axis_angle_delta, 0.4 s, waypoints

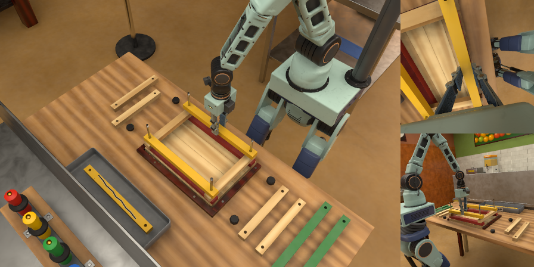R 328 -145 100, 0 0 -100, -100 1 0, 27. Base. Camera 940 347 1154, -42 -40 -81, -68 73 -1

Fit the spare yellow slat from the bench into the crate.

position: 0.0 0.0 -0.9; rotation: 0.13 0.09 0.99 0.4; gripper: 0.0
base: 0.0 0.0 0.0
